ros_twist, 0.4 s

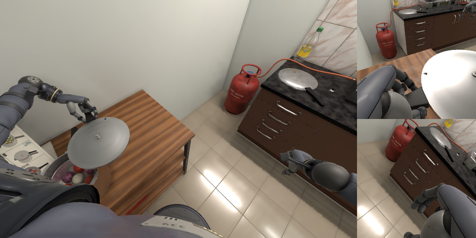R 439 -360 132, -1 0 -100, 96 -27 -1, 42, tips 14 18 124, 24 75 126, 7 76 125, -10 40 66, -21 39 59. L 390 511 220, -36 -43 -82, -77 64 0, 16, tips 15 -29 123, 14 -75 124, 7 -45 62, -10 -43 57, -22 -41 51. Base. Camera 123 20 726, 58 16 -80, 26 -96 0

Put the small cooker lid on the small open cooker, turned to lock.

right_twist: {linear: {x: 0.001, y: 0.001, z: 0.000}, angular: {x: 0.00, y: 0.00, z: 0.00}}
right_gripper: {position: 0.042}
right_thumb: {thumb_x: 0.000, thumb_y: 0.000, thumb_z: 0.000}
right_index: {index_x: 0.000, index_y: 0.000, index_z: 0.000}
right_middle: {middle_x: 0.000, middle_y: 0.000, middle_z: 0.000}
right_ring: {ring_x: 0.000, ring_y: 0.000, ring_z: 0.000}
right_little: {little_x: 0.000, little_y: 0.000, little_z: 0.000}
left_twist: {linear: {x: -0.001, y: 0.000, z: 0.000}, angular: {x: 0.00, y: 0.00, z: 0.00}}
left_gripper: {position: 0.001}
left_thumb: {thumb_x: 0.000, thumb_y: 0.000, thumb_z: 0.000}
left_index: {index_x: 0.000, index_y: 0.000, index_z: 0.000}
left_middle: {middle_x: 0.000, middle_y: 0.000, middle_z: 0.000}
left_ring: {ring_x: 0.000, ring_y: 0.000, ring_z: 0.000}
left_little: {little_x: 0.000, little_y: 0.000, little_z: 0.000}
cmd_vel: {linear: {x: 0.000, y: 0.000}, angular: {z: 0.531}}
